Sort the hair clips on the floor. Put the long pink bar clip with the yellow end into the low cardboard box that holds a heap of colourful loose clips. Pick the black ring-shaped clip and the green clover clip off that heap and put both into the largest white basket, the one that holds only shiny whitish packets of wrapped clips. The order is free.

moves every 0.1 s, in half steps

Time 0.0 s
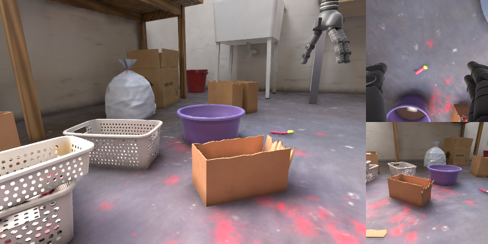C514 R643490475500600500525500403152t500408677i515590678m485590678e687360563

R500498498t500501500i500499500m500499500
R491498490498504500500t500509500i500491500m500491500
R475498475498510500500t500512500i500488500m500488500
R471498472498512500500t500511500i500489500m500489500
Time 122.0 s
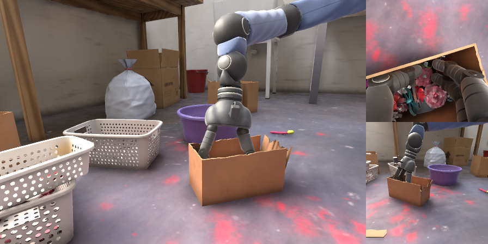C514 R522555364488593466401492511018t500479677i515519678m485520678e601453475

Rt500505500i500495500m500495500
Ri500495500m500494500
Rt500505500i500494500m500494500
Rt500505500i500495500m500494500
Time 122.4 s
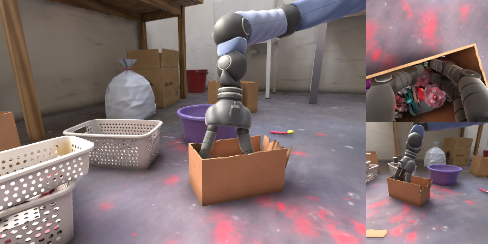C514 R522555364488593466401492511008t500484677i515514678m485515679e601453475

Rt500505500i500494500m500494500
Rt500501500i500494500m500494500
Rt500502499i500497499m500497499
Rt500505497i500496497m500496497
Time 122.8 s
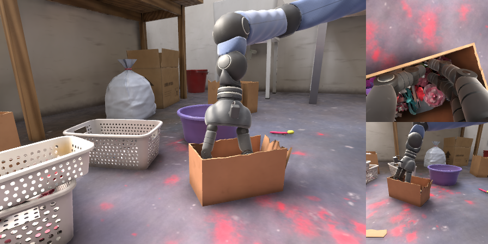C514 R522555364488593466401491511003t500486677i515511679m485511679e601452475

hold
Rt500507498i500495498m500495498
Rt500505499
Rt500505499
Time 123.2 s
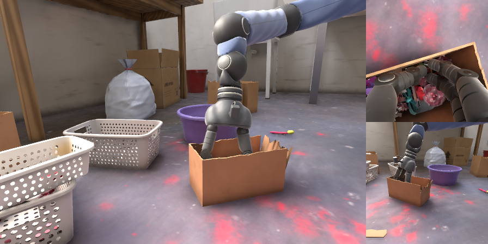C514 R522555364488593466401492511000t500490676i515510678m485508677e601452475

hold
hold
Rt500502499
Rt500499500i500499499m500502500
R500498500t500495501i500503500m500505501
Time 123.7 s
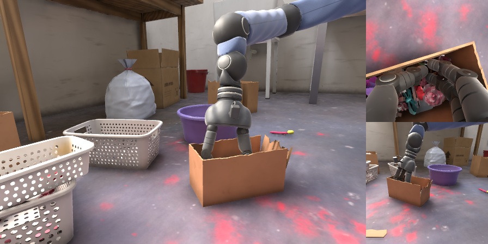C514 R522555364488593466401492511000t500491675i515510678m485508677e601452474

Rt500493501i500505500m500507501
Rt500493501i500505500m500506500
Rt500494501i500503500m500504500
Rm500501500
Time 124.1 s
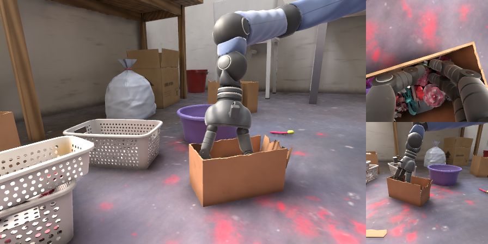C514 R522555364488593466401492511007t500485676i515515678m485514678e601453474

Rt500497501
R500496500496502501500
R500494500489508498500
R500494502483512496500
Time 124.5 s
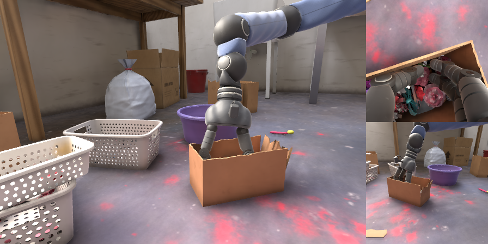C514 R522555364488592463401493514010t500482677i515515678m485515678e602454477

R500498502481512496500t500501500e521524534
R500502502485510497500
R500502500t500502500
R500504500496502501500
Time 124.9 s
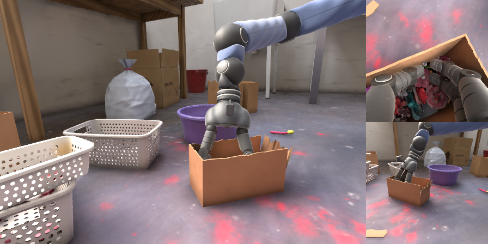C514 R522555364487588455402497522009t500483677i515515678m485515678e605457482

R500496500500500500500
hold
R500498500t500502499
hold
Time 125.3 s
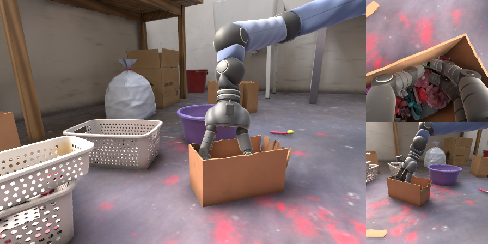C514 R522555364487588454402497522009t500483677i515515678m485515678e605457482

hold
hold
R500498500498506500500
R498500499498512500500t500501500i500496500m500496500
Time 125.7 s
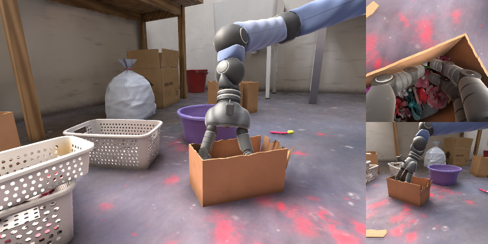C514 R522555364486588454403497523008t500484677i515515678m485515678e605458482

R497502497500512502500t500500501i500495500m500495500
R499502496500510502500t500501500
Ri500495500m500499500
Rt500503499i500499500m500498499
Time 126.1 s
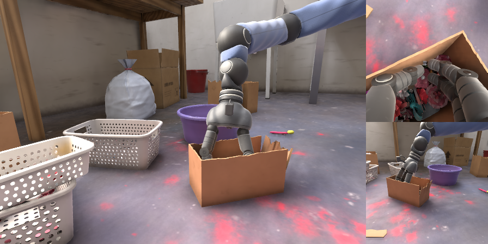C514 R522555364483588455405497529006t500483677i515510678m485512679e606459483

R500502498500502500500t500506498i500498499m500496498
Rm500495498
hold
R500502498
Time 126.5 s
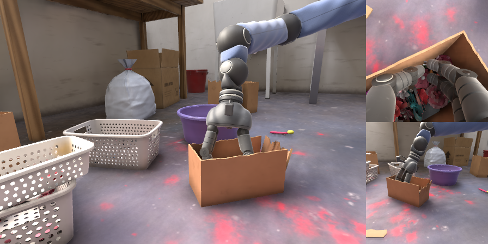C514 R522555363483588455405497530003t500484677i515508677m485510678e606459483

hold
hold
hold
R501500498
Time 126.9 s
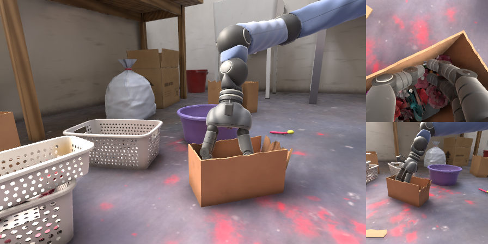C514 R522555363483588455405497530003t500484677i515508677m485510678e606459483

R501498498
Rt500505498
hold
hold
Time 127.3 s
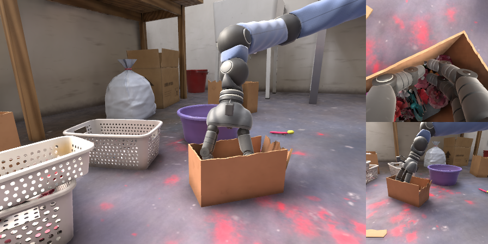C514 R522555363483588455405497530002t500485676i515509677m485509677e606459483

hold
hold
R500498500501502494500
R500496500502504489500
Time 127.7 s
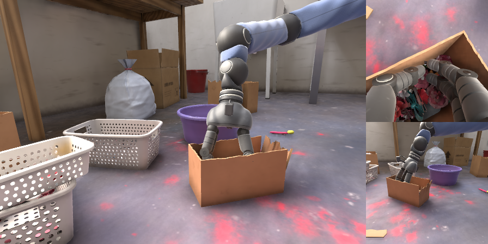C514 R522555363484588455405499531001t500485676i515509678m485509677e606459482

R500496500502504491500
hold
Rt500501500m500499500
hold
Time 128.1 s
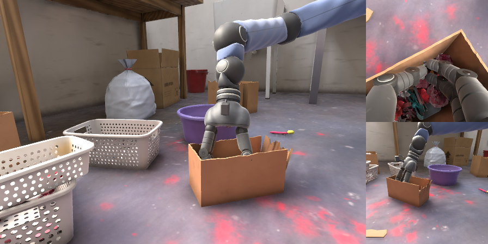C514 R522555363487589456405502532000t500489675i515508677m485509677e605458481

hold
Rm500499499
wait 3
R501498498m500499500
hold
hold
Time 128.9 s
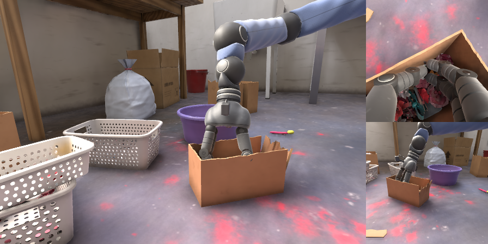C514 R522555363487589456405502532000t500489675i515508677m485508677e605458481

hold
hold
hold
hold
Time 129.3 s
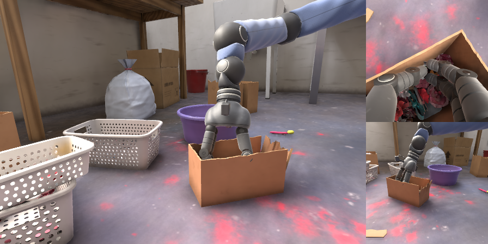C514 R522555363487589456405502532000t500489675i515508677m485508677e605458481

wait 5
Rm500499500
Rt500498500i500502500m500503500
Rt500496501i500505501m500505501
Rt500495502i500506501m500506501
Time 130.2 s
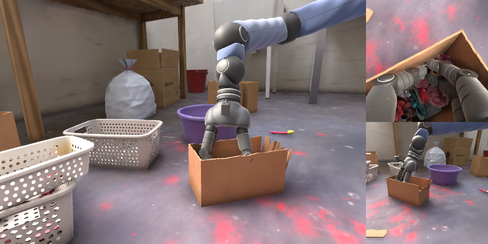C514 R522555363487589456405502532000t500488675i515510677m485510677e605458481

Rt500495502m500505501
Rm500505501
R500496498502494501500t500496501
R498498499505484503500m500504501
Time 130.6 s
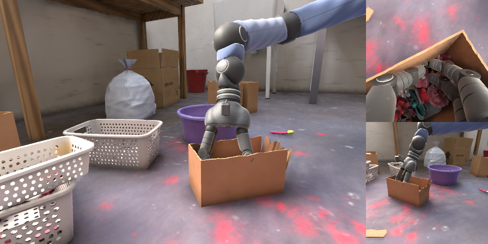C514 R522555363488589456405502530006t500485676i515514678m485514678e604458480

R498498499505484503500t500496501m500503501
R500498500505492503500
R500498500502498501500m500500501
Rm500499500
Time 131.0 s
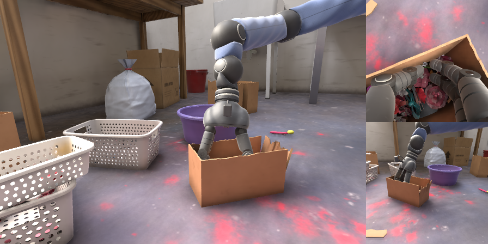C514 R522555363489590458403499523010t500483677i515514678m485516679e603457478

hold
R500498500500502498500t500505500i500495500m500493499
R498502499497504497500t500506500
R498502499498504499500i500495500
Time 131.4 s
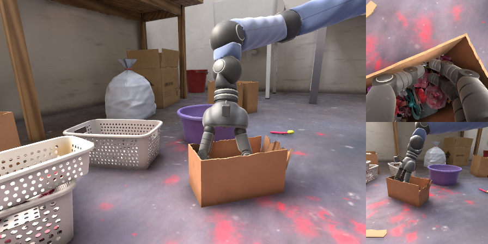C514 R522555363490590457403501524005t500484677i515511678m485512678e603457477

Rt500501499i500495500m500498500
Rt500506497i500497498m500497498
Rt500507497m500496498
hold
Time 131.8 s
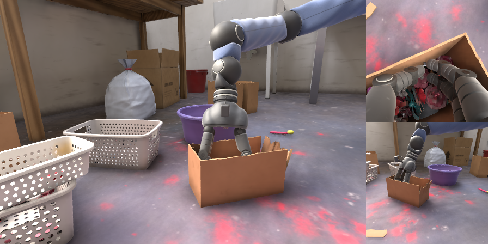C514 R522555363490590457403501525003t500484677i515508677m485510678e603457478

hold
hold
hold
R498500500500502500500
